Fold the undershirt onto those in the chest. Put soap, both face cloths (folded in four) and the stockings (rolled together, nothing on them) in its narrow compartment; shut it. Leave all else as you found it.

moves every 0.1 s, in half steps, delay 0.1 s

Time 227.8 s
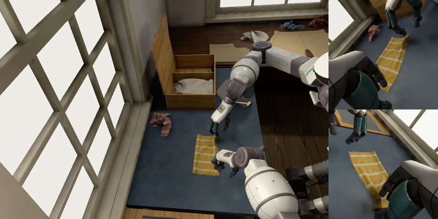C542 R544774497500600500415500447040t521528653i530588655m506588654e623732611 L544775433500600500568500426038t521471653i530413655m506413654e588712301

R470488466498474500500t500489500i500511500m500511500 L491476461500496500500
R469490464498472502500t500488500i500511500m500511500e458494479 L491474459500496500500
R469492464498472500500i500508500m500508500e458496479 L490472457500496500500
R470492466498472500500 L488472456500496500500
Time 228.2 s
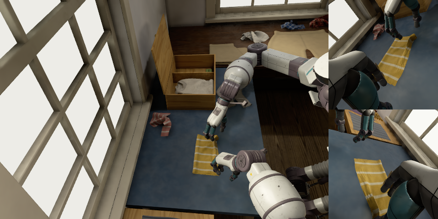C542 R539772491499600500425499434064t521516653i530600655m506600654e617732608 L542771426500600500569500428041t521472653i530412655m506412655e594711297

R470496468498470500500 L486472456500494500500
R471498470498470502500 L487474458500494498500
R473500471498472502500 L487474458500494498500
R476500475498472500500 L483472459500494500500
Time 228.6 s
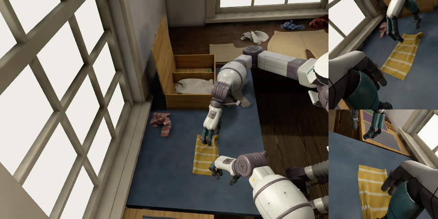C542 R533771484499600499440498420069t521513653i530603655m506603654e609732603 L540765417500600500572500431041t521472653i530412655m506412655e602709293

R478504474498472500500 L477474460502494500500
R476506477500472500500 L471476461503494497500
R478512476500472500500 L466478465507494494500
R479514478500470500500 L460478468508494492500e513490493
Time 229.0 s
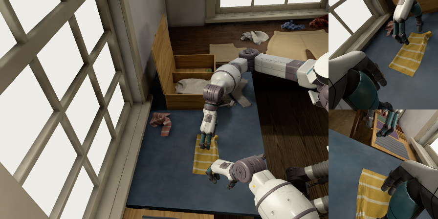C542 R528772479499600498459498409070t521513653i530603655m506603654e600735596 L534759409502600502575500434041t521472653i530412655m506412655e609708289

R481520480498470500500 L457482473510494492500
R482522482498472500500e471510472 L454484475510494492500
R484522485498476500500 L459490480510494492500
R487518488500480500500 L466490485508494492500
